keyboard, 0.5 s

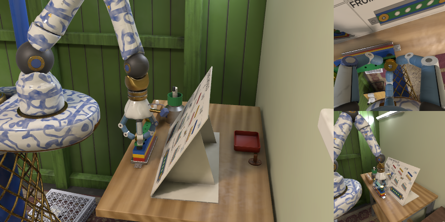R -89 589 1043, 0 100 -2, -80 -1 -60, 33, tips 0 -24 132, 21 12 133, -21 12 132. Base. Camera 669, 0 42 91, 100 0 0

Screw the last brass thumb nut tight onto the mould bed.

> q60 j1 x1
